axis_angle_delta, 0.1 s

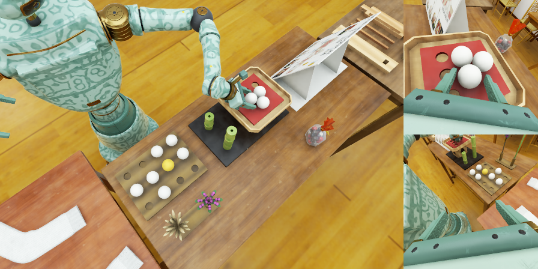R 310 -180 329, 20 71 -68, 97 -25 2, 110. L 486 611 137, 20 74 -64, 97 -26 1, 63. Base. Camera 847 219 945, -35 16 -92, 43 90 0

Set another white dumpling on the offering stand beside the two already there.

right position: 0.0 0.0 0.0
left position: 0.0 0.0 0.0
base: 0.0 0.0 0.0
